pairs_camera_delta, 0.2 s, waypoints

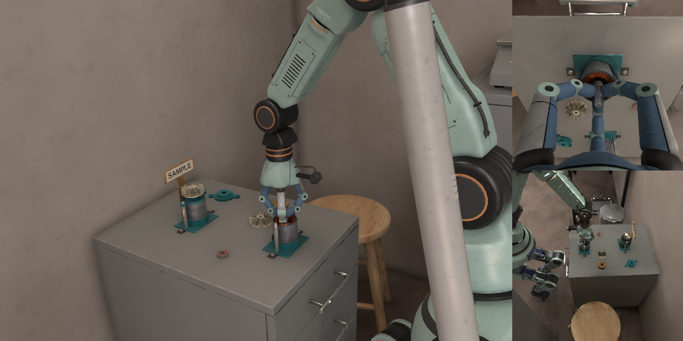R 65 109 1122, 9 92 37, -90 23 -37, 7, tips 0 -12 132, 11 7 133, -8 5 132. Base. Camera 624, -6 -92 -40

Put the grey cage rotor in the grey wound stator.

position x=+0 y=+0 z=+0 grip=+5 thumb thumb_x=+0 thumb_y=-3 thumb_z=+0 index index_x=+3 index_y=+1 index_z=+0 middle middle_x=-3 middle_y=+1 middle_z=+0 | base forward=+0 left=+0 turn_left=+0.0
